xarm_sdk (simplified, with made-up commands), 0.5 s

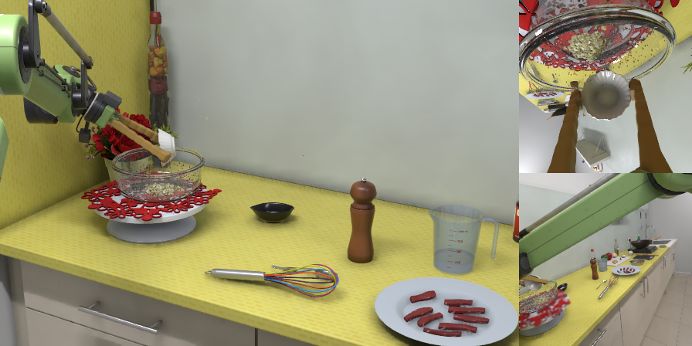R 980 338 1055, 47 -68 -56, 82 57 0, 87. Camera -454 -716 1631, 82 46 -34, 49 -87 0
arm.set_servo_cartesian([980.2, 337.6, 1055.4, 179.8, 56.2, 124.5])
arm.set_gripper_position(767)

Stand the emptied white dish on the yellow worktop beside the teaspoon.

arm.set_servo_cartesian([981.3, 329.6, 1057.6, 179.1, 38.8, 117.9])
arm.set_gripper_position(584)
